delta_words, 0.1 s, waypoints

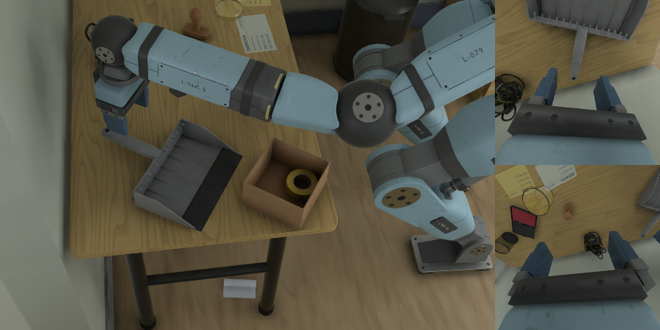R -31 712 1045, 0 100 0, 1 0 -100, 94. L -172 873 736, 0 100 0, -40 0 -92, 63. Camera 1011, 4 81 58, 100 -5 0

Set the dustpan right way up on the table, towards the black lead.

done
